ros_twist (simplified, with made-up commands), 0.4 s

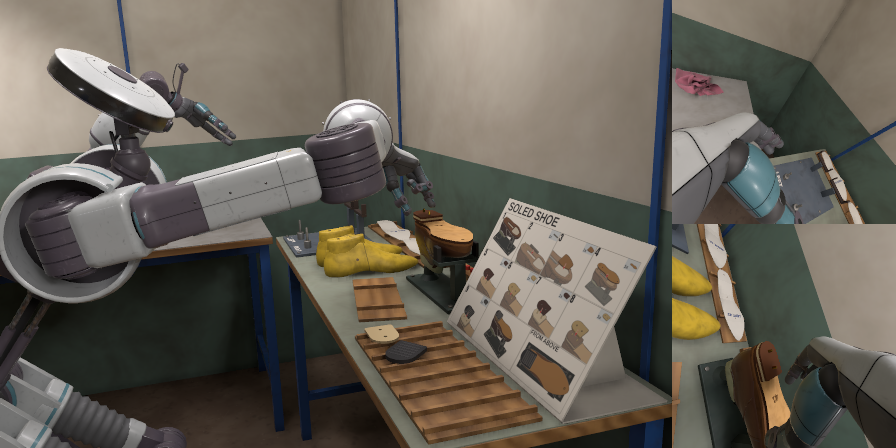R 809 130 226, 30 -41 -86, 82 58 1, 48, tips 21 11 153, 21 105 155, 9 54 93. L 358 664 395, 77 -29 -58, -12 -94 31, 119, tips 21 14 152, 30 -130 154, 6 -130 154. Base. Camera 383 -1265 531, 15 96 -23, 98 -17 -6

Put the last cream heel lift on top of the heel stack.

right_twist: {linear: {x: -0.050, y: -0.081, z: -0.020}, angular: {x: 0.00, y: 0.00, z: 0.69}}
right_gripper: {position: 0.048}
right_thumb: {thumb_x: 0.000, thumb_y: 0.000, thumb_z: 0.000}
right_index: {index_x: 0.000, index_y: 0.000, index_z: 0.000}
right_middle: {middle_x: 0.000, middle_y: 0.000, middle_z: 0.000}
left_twist: {linear: {x: 0.000, y: 0.000, z: 0.000}, angular: {x: 0.00, y: 0.00, z: 0.00}}
left_gripper: {position: 0.119}
left_thumb: {thumb_x: 0.000, thumb_y: 0.000, thumb_z: 0.000}
left_index: {index_x: 0.000, index_y: 0.000, index_z: 0.000}
left_middle: {middle_x: 0.000, middle_y: 0.000, middle_z: 0.000}
cmd_vel: {linear: {x: 0.000, y: 0.000}, angular: {z: 0.000}}
